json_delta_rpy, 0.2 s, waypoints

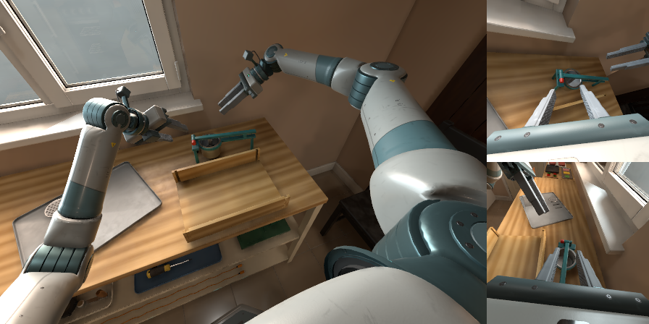R 767 -309 250, 23 73 -64, 95 -30 0, 40. L 720 -107 233, 42 -56 -71, -26 -83 50, 59. Base. Camera 126 -42 677, 59 -33 -73, -49 -87 0

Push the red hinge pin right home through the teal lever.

{"done": true}
